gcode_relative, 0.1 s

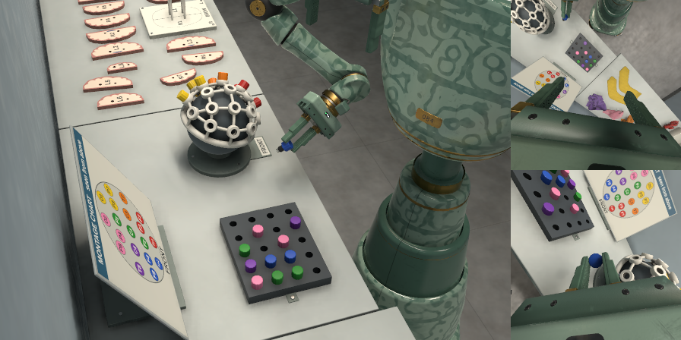R 237 -284 940, 85 -19 -49, 35 -49 80, 23. L 405 -74 1413, 0 0 -100, 0 100 0, 110. Base. Camera 1180 427 1959, -55 -48 -69, -67 74 2

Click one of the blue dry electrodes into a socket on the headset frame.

T1 G91 G1 X-9.5 Y-6.0 Z0.5 A-3.7 B-0.9 C1.4 S11.5
